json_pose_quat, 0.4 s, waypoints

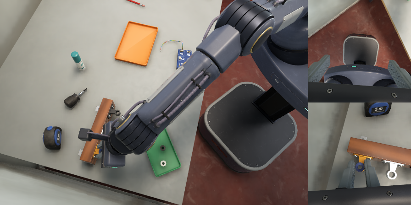R 776 -236 92, 41 -29 -86, -58 -82 0, 18. L 375 44 390, 0 0 -100, 0 -100 0, 110. Camera 731 -62 743, -24 -29 -93, -79 61 2
{"right": {"position": [0.776, -0.236, 0.092], "rotation": [0.079, 0.920, -0.292, 0.249], "gripper": 0.018}, "left": {"position": [0.375, 0.044, 0.390], "rotation": [0.000, -1.000, 0.000, 0.001], "gripper": 0.110}}

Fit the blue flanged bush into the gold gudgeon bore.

{"right": {"position": [0.775, -0.235, 0.086], "gripper": 0.016}}
